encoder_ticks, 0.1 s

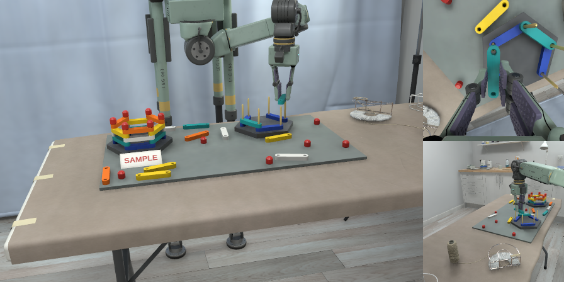R joints -87 102 75 114 73 98 0, 604 197 128, 0 0 -100, -50 -86 0, 17. Torso joints 550. Base. Camera 1828 -242 470, -92 16 -36, 18 98 -4
1064,3208,2903,3344,2875,3167,2048,17,550,0,0,2048

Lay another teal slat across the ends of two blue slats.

1063,3202,2911,3349,2883,3161,2046,0,550,0,0,2048
